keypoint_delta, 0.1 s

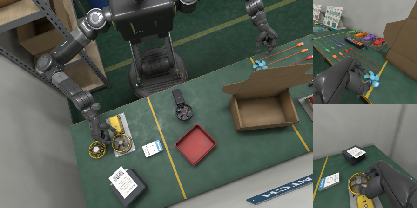R -309 915 156, 62 76 -19, -30 0 -95, 16, tips 15 25 124, 16 68 125, 6 44 74, -10 40 66, -21 39 60. L 439 926 579, -18 74 -65, -96 0 27, 16, tips 15 -25 124, 15 -68 126, 6 -43 75, -10 -41 66, -21 -39 59. Base. Camera 998, -11 94 32, 99 11 0

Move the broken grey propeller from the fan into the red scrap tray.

R517516487496505501491504494t500500500i500500500m500500499l501500499 L500500500504500498496500501t500499500i500500500m500500500r500500500l500500500 B500500500
